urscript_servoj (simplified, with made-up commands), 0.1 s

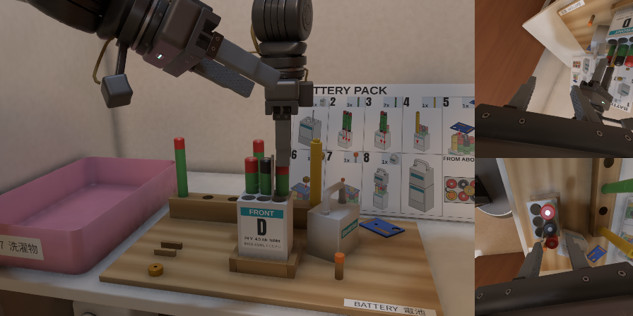R joints 90 37 -124 108 -57 -10 -107, 456 -287 998, 1 0 -100, 100 -8 1, 40. L joints 72 -10 -112 116 -10 -59 -72, 291 -249 1129, 28 -82 -50, 87 43 -22, 60. Torso joints 944. Camera -197 -267 1178, 96 8 -27, 7 -100 -4
right: servoj([1.5754, 0.6504, -2.1717, 1.8935, -0.9952, -0.1827, -1.8720])
right: rq_move(162)
left: servoj([1.2533, -0.1806, -1.9553, 2.0176, -0.1751, -1.0361, -1.2548])
left: rq_move(116)
set_torso([0.944])

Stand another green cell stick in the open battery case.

right: servoj([1.6236, 0.5898, -2.1207, 1.8648, -1.0585, -0.1081, -1.7298])
left: servoj([1.2543, -0.1770, -1.9560, 2.0191, -0.1720, -1.0337, -1.2565])
